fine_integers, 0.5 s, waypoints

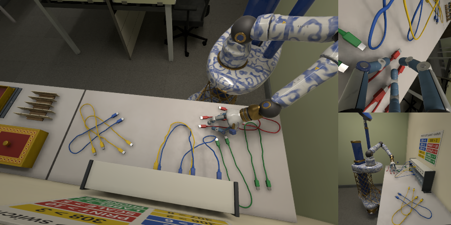R 416 86 839, 38 -61 -70, -55 -75 36, 24, tips 0 -20 146, 17 10 146, -17 9 146. Base. Camera 742 92 1566, -32 -28 -90, -56 83 -5
41601,8645,83896,24076,-6016,7523,2366,0,-2033,14623,1673,974,14640,-1745,936,14636,0,0,0

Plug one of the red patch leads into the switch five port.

41338,8588,84044,23525,-5555,8206,2354,0,-2046,14652,1650,950,14626,-1745,991,14687,4,-10,0
